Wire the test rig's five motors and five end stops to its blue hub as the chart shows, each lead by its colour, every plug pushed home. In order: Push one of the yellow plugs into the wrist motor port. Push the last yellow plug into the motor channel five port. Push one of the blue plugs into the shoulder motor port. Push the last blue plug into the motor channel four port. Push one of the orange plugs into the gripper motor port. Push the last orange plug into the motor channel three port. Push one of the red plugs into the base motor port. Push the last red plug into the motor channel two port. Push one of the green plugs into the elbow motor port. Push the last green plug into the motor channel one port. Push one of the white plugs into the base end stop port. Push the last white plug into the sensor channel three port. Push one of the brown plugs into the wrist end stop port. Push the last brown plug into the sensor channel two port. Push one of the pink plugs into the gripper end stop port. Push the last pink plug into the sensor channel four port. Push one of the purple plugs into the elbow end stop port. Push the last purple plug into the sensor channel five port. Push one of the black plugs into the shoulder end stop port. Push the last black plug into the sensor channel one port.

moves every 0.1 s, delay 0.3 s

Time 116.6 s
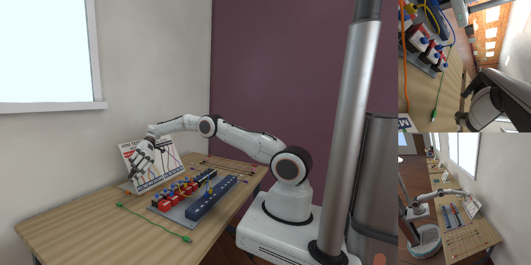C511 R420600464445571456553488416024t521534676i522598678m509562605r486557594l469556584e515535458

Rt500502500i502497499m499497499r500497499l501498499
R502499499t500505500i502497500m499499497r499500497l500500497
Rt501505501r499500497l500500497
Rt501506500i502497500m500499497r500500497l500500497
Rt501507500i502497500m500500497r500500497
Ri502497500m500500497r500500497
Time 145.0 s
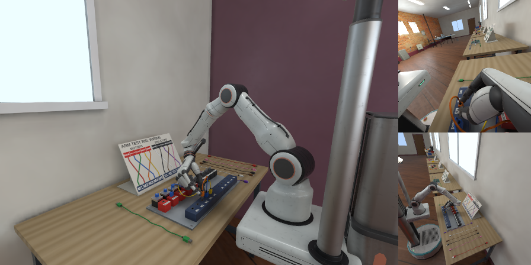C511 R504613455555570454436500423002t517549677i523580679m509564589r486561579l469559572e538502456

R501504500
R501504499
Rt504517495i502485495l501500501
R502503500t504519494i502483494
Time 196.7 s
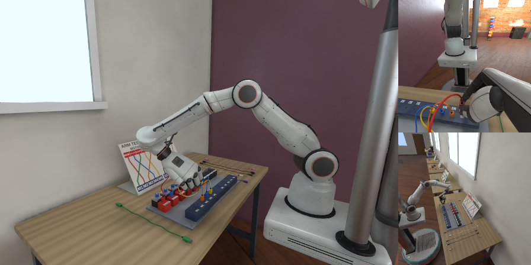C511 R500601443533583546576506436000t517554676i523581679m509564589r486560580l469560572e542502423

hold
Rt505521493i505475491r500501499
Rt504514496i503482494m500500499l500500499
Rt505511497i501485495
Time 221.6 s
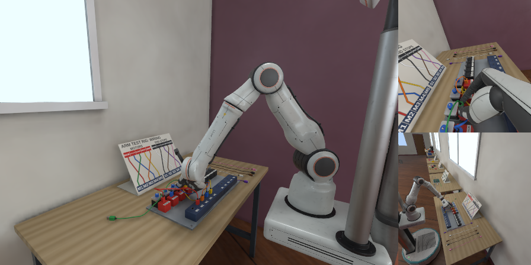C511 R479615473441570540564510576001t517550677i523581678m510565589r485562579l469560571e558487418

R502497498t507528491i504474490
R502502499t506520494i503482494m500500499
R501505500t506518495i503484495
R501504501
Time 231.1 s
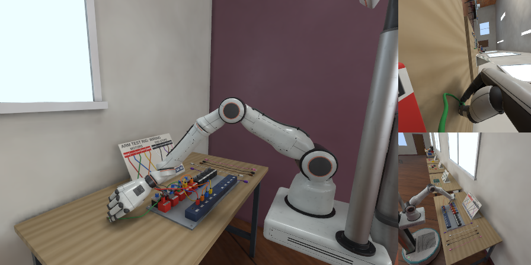C511 R412632430429570512473489404000t517553677i522582679m509562602r486557591l470556582e535515437

Rt505518495m500500496r500501496l500501497
Rm500500496r500501496l500500497
R502502501t505521493i504476491m500500496r500501496l500501497
R504491502t505523492i504474490m500501496r499501497l500501497
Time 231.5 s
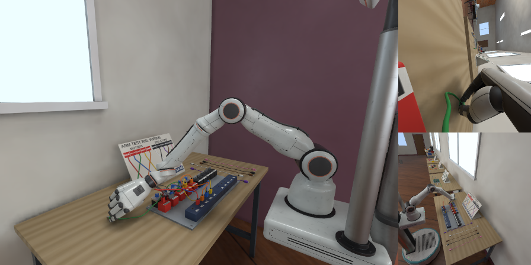C511 R412632430429570511473489404000t518554676i523581679m509561597r486558587l470557578e535516437

R505476503t505524492i504473490r499501497
R506457505501500499500i505473489m500502498r499502498
R508447506501499497500t505524491m500501498l500500499
R511438507502497495500
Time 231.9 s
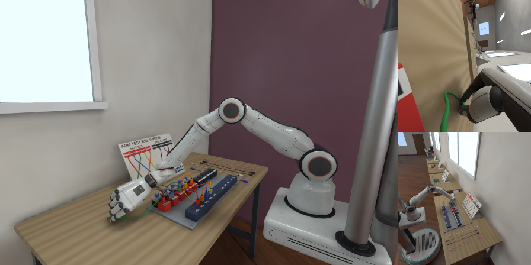C511 R413631431430570511473489404000t517554677i522581679m509562592r486559581l469559574e535515437

R515431508503496493500
R524430509505494489500
R533433509507492486500
R541438508508491483500
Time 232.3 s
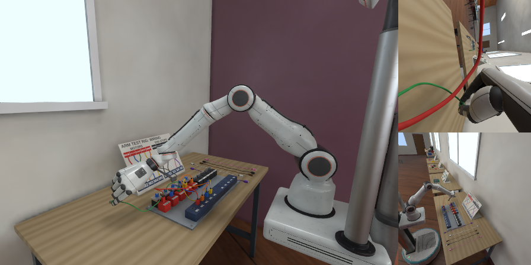C511 R416610433432572511475491404000t517553677i523580679m509564589r485560580l469559572e545502436

R546441507509490481500
R550449504510489479500
R553460499511488477500
R559477492513486473500
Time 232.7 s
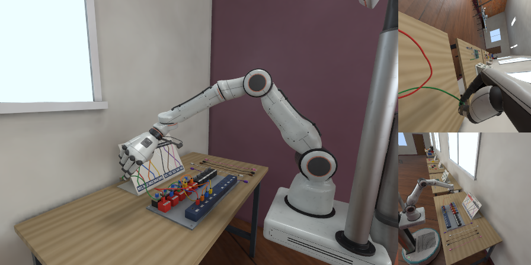C511 R427586435442581510484501401000t517553676i523580679m509564589r485560580l469559572e558489433

R563494485515484470500
R563506480516483468500
R561514477516482466500
R553527474517481464500
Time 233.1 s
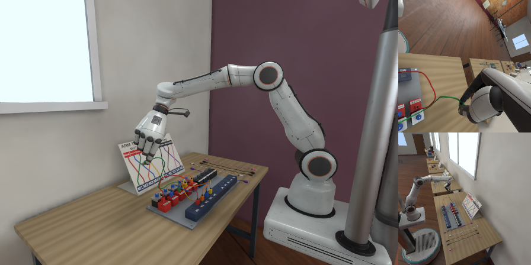C511 R454566433470594515508519402000t517553676i523580679m509564589r485560580l469559572e564484429

R543538473518481464500
R534547475517482466500
R527550480514485471500
R518550489510489480500
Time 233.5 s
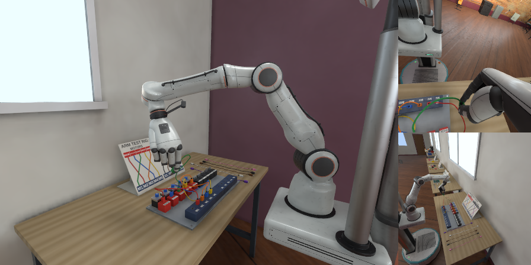C511 R478571425503595531540527412000t517553676i523580679m509564589r485560580l469559572e557488421

R511547497506494488500
R506544503503497493500
R503541508501498496500
R502530515500498498500
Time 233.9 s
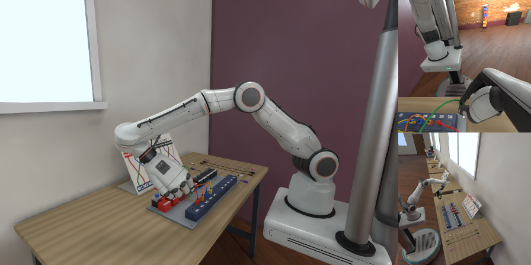C511 R493592415534576555572517433000t517553676i523580679m509564589r485560580l469559572e540504410

R501518521
R501508526
R501503529500500501500
R501501528
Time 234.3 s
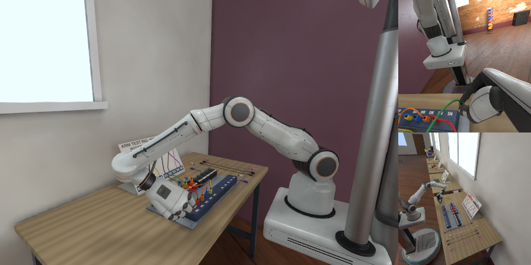C511 R494609419538571559576512436000t517553676i523580679m509564589r485560580l469559572e533515409

R502500524t506523492i504477491r500501499
R502499514t506520494i503480493
R501499505t505518494i502481493
Rt505520494i502479493
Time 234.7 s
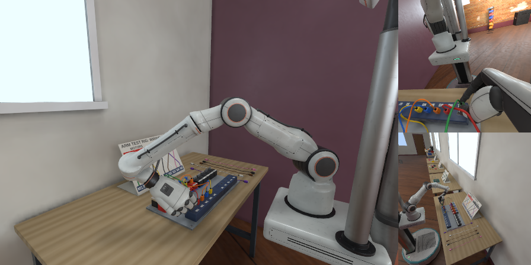C511 R495612431538571559576513436000t517553676i523580679m509564589r485560580l469559572e532515415

Rt504513496i501486495m500501499
Rm500501500
hold
R501501501
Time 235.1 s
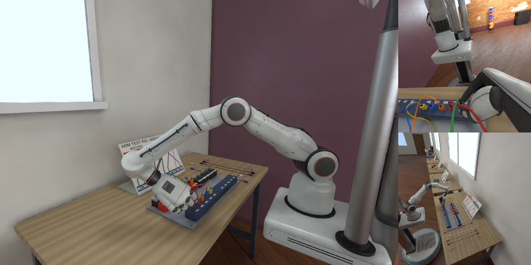C511 R495612434538571559576513436000t518553677i523581679m509564589r486561579l469559572e532515416

R500504501
R500505501
R500504501
R501503500
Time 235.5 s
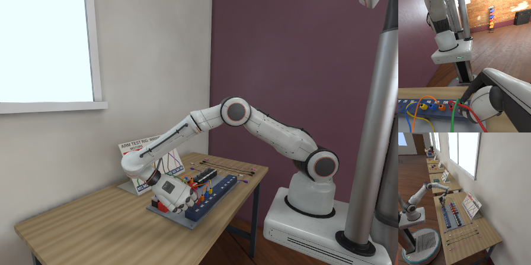C511 R495613434538571559576513436000t518553677i522581679m509565589r486561579l469559572e532515416

R501503500
R501503500
R501504501t504515496i503484495
Rt504517495i503482494
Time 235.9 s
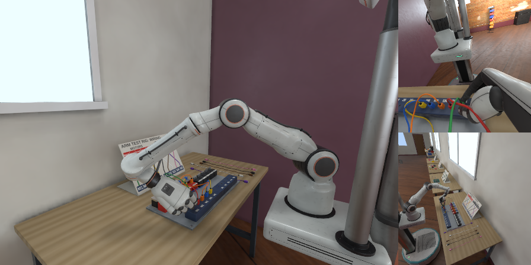C511 R494615435538571559576513436000t518553677i522581679m509565589r486561579l469559572e531516416

Rt504520494i503480493
Rt504522493i503477492
Rt505524492i504475491
R501501500t506529490i506470488
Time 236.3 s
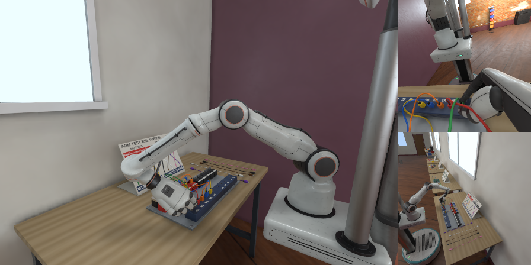C511 R494616434538571559576513436000t519553677i523581679m509565589r486561579l469559572e531517416

R501503500t506533487i506467485
R501504501i506466485
R502506501t506533487
R502507501
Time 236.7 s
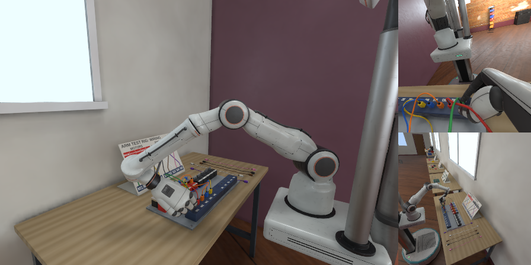C511 R494616434538571559576513436000t518553677i522580679m509565589r486561579l469559572e531517416

R502508501
R503509502
R503508502
R502508501
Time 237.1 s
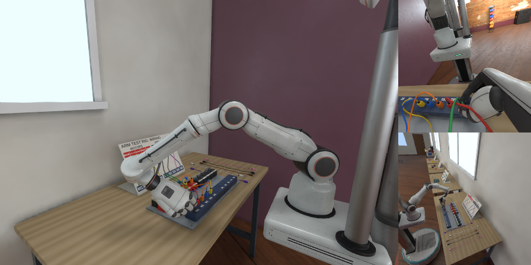C511 R494617434537571560576513436000t520553677i525580679m509565589r486561579l469559572e531518416

R502509501
hold
R503508502
hold
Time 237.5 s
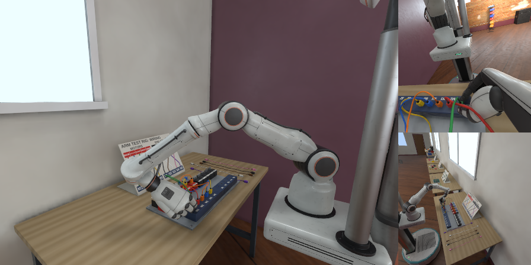C511 R494619434537571560576514436000t521553677i526580679m509565589r486561579l469559572e530519416

hold
R503504502t503525491i502474489m500499503r500499502l501499502
R502501502t502508496i500491495m500497510r500499505l501499505
R503498502t501494499i498505498m499500511r500495510l502496508
R503495502t500492500i496508499m499498511r500498507l501498506
R502494501t501491500i497508500m500500508
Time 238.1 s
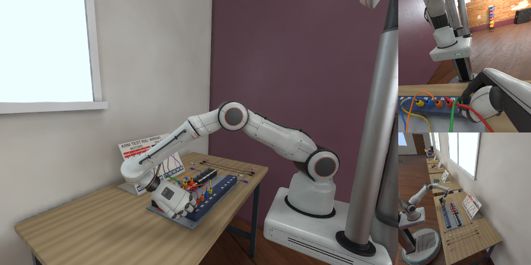C511 R494618434537571560576513436000t521553677i527580679m509564590r486561580l469559572e530519416

R500494499t500495501r500500503l500500502
R497488492t500499500i498501500r500499504l500500502
R494479482r500500503l500500502
R495469474i499499500r500500503l501500503
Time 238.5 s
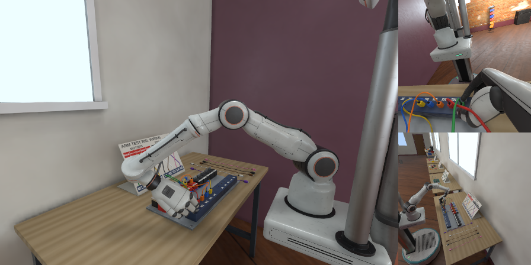C511 R495617435538571559576513436009t521544676i523588678m509562605r486558589l470556580e531517416

R498461470t500501500
R506450469500501501500
R513441472499503503500
R515439486497506509500
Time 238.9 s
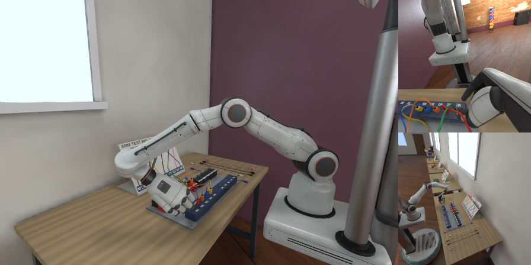C511 R492607426537572559576513437009t521544676i522589678m509562606r486557593l470556584e532515413

R512441502495510514500
R510444518491515516500
R508449537485520518500
R506456552481524519500
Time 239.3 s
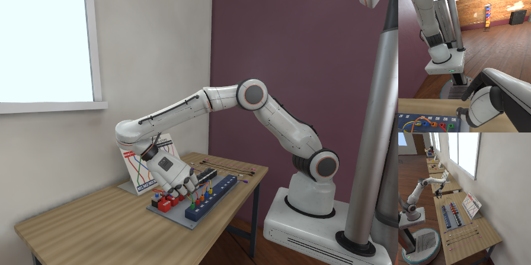C511 R495582416532577556571520433009t521545676i522588678m509562606r486557594l470556584e543501410

R502471561481525519500
R497487563482524517500
R490499567483523517500
R483508570486522517500
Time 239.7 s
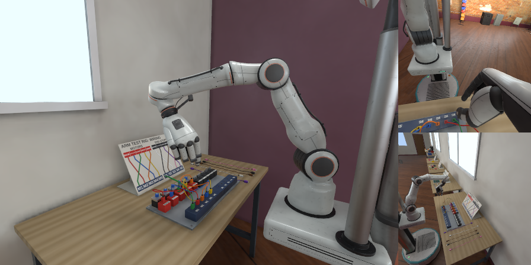C511 R497565429522592533546520414009t521545676i522588678m509562606r486557594l470556584e564483422

R476517571489520516500
R471523568492517516500
R468528563495514515500
R468532559497512514500
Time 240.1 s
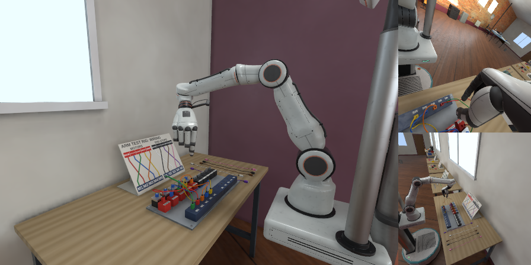C511 R491564459499600502505502400009t521545676i522588678m509562606r486557594l470556584e572481437

R468536555499510513500
R469538550499509512500
R474533540500507510500
R481525529501505507500
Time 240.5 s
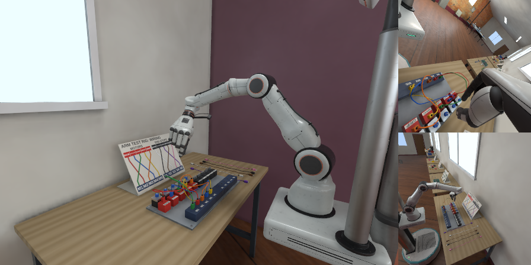C511 R477576486479598495485492401009t521545676i522588678m509562606r486557594l470556584e567491454

R489514516502503505500
R496505505
hold
hold
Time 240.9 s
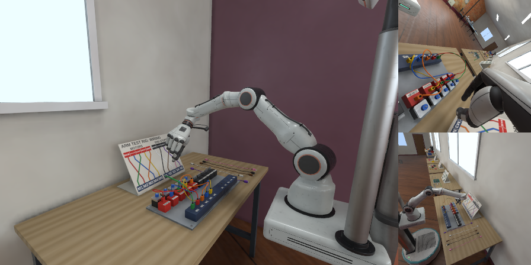C511 R468588502468595496478488403009t521545676i522588678m509562606r486557594l470556584e561504467

R500500499
R500500499500500500500
B500499500
B500492500
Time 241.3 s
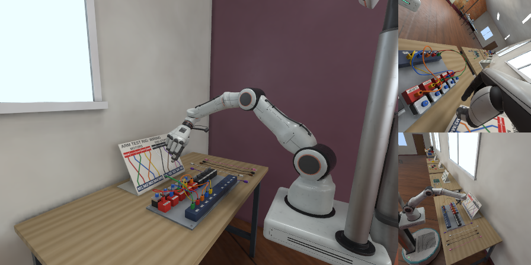C511 R467590504466594497477489403009t521545676i522588678m509562606r486557594l470556584e561505467

B500480500
B500466500
B501454500
B501446500
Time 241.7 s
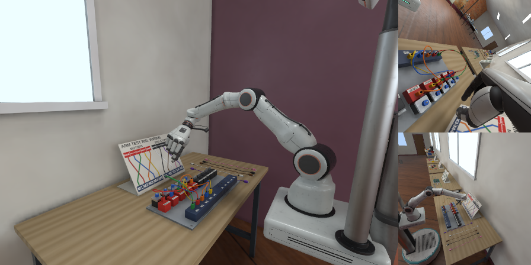C511 R467590505466594498477489403009t521545676i522588678m509562606r486557594l470556584e561505468

B500441500
B500439500
B501440499
B501442499
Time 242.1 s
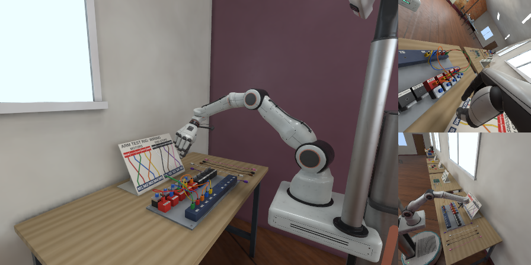C511 R478590523466594498477489403009t521545676i522588678m509562606r486557594l470556584e571505484

B500449500
B500459500
B500472499
B500485500
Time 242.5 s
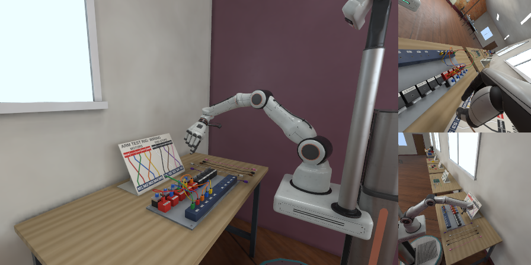C511 R490590544466594497477489403009t521545676i522588678m509562606r486557594l470556584e584505507

hold
hold
hold
hold
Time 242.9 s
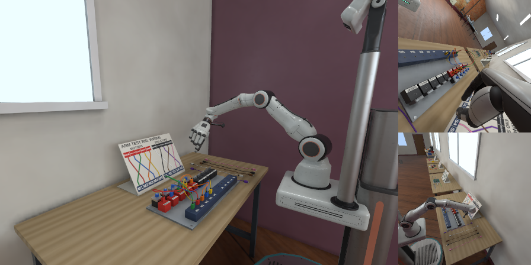C511 R497590555466594497477488403009t521545676i522588678m509562606r486557594l470556584e591505518

R496503512501502504500
R490507527503505508500
R485512543504508512500
R480515554506510516500
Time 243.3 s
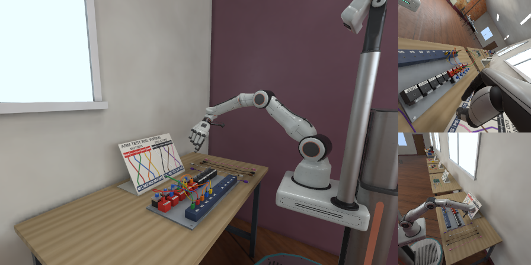C511 R497590555465594498476489403009t521545676i522588678m509562606r486557594l470556584e591505518

R477519563507512518500
R476519564507512519500
R476518563508512519500
R477516558508512518500
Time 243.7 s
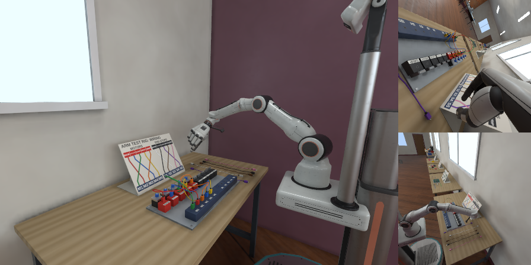C511 R489595576449586509467490406009t521545676i522588678m509562606r486557594l470556584e592512525

R482513546506510514500
R489509532505507510500
R494502515504504506500
R498499505
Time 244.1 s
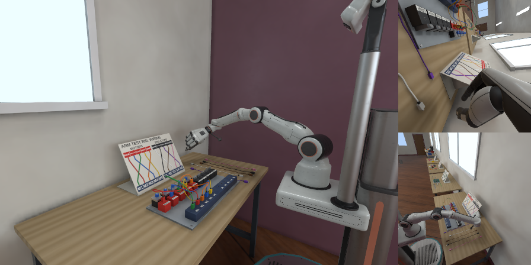C511 R479603603433570526454489412009t521545676i522588678m509562606r486557594l470556584e592528535

R500498500501501501500
hold
hold
hold
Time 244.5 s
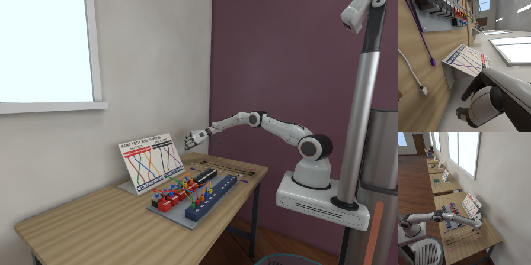C511 R477604610430564532451489413009t521545676i522588678m509562606r486557594l470556584e592535538

hold
R500499498
hold
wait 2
R510512496
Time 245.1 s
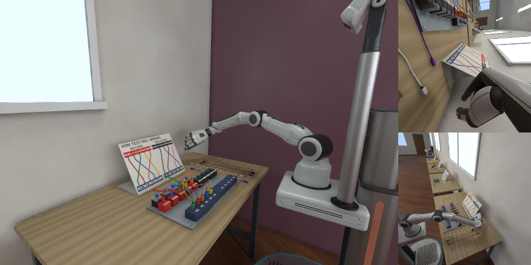C511 R477604610430564532451489414009t521545676i522588678m509562606r486557594l470556584e592535538

R520528492
R528542488
R531548487
R523544489
